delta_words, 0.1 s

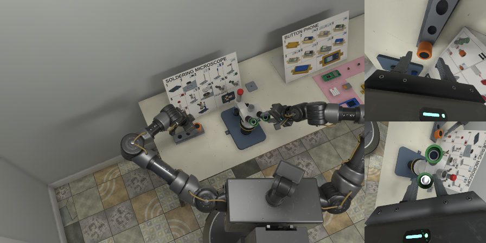R 317 1409 686, -50 81 30, -70 -58 42, 38. L -36 1606 746, 36 91 19, -49 0 87, 64. Base. Camera 1704, -5 90 43, 100 6 0

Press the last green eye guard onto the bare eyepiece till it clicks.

R left 1 down 2 away 1 tipaway 0 close 12 L right 0 B500500500
